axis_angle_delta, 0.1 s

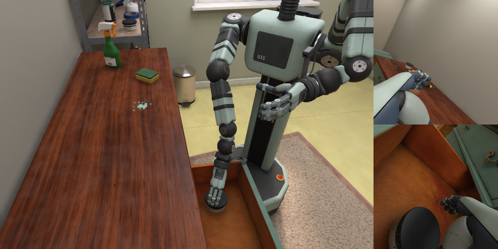R 553 58 698, 3 -3 -100, 94 34 2, 81, tips 12 -23 96, 18 102 96, 3 103 97, -10 103 94. L 586 142 1224, 47 -87 -15, -88 -46 -11, 81, tips 12 24 95, 18 -102 96, 4 -103 97, -10 -104 94. Camera 1081 308 1550, -60 -47 -65, -62 79 0

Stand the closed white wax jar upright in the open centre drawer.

right position: -0.1 -0.1 4.5; rotation: -0.55 0.81 0.20 0.2; thumb: 0.0 -0.1 0.0; index: 0.0 0.0 0.0; middle: 0.0 0.0 0.0; ring: 0.0 0.0 0.0
left position: 0.0 0.0 0.0; gripper: 8.0; thumb: 0.0 0.0 0.0; index: 0.0 -0.1 0.0; middle: 0.0 0.0 0.1; ring: 0.0 0.0 0.0
